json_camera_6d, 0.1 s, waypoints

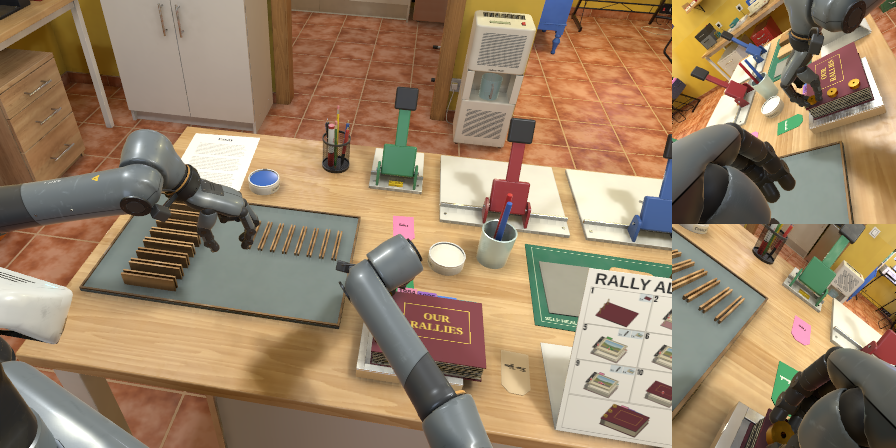R 100 140 1031, -4 76 64, 25 -62 75, 15, tips 17 30 124, 25 63 125, 6 62 125, -13 40 60. L -195 33 939, -3 75 66, -94 20 -27, 37, tips 16 -20 123, 26 -74 125, 6 -73 124, -13 -40 66. Base. Camera 870, 3 -76 -65
{"right": {"position": [0.100, 0.140, 1.031], "rotation": [-0.968, -0.188, 0.166, 0.248, -0.618, 0.746], "gripper": 0.015, "thumb": [0.017, 0.030, 0.124], "index": [0.025, 0.063, 0.125], "middle": [0.006, 0.062, 0.125], "ring": [-0.013, 0.040, 0.060]}, "left": {"position": [-0.195, 0.033, 0.939], "rotation": [0.330, 0.632, -0.701, -0.943, 0.196, -0.267], "gripper": 0.037, "thumb": [0.016, -0.020, 0.123], "index": [0.026, -0.074, 0.125], "middle": [0.006, -0.073, 0.124], "ring": [-0.013, -0.040, 0.066]}, "base": [0.000, 0.000, 0.000]}

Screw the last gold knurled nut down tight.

{"right": {"position": [0.098, 0.137, 1.031], "rotation": [-0.588, -0.540, 0.602, 0.808, -0.360, 0.467], "gripper": 0.001, "thumb": [0.019, 0.043, 0.120], "index": [0.024, 0.055, 0.123], "middle": [0.006, 0.055, 0.121], "ring": [-0.013, 0.041, 0.058]}, "left": {"position": [-0.196, 0.033, 0.939], "rotation": [0.330, 0.633, -0.701, -0.944, 0.197, -0.267], "gripper": 0.036, "thumb": [0.017, -0.020, 0.123], "index": [0.026, -0.073, 0.125], "middle": [0.006, -0.073, 0.125], "ring": [-0.013, -0.041, 0.065]}, "base": [0.000, 0.000, 0.001]}
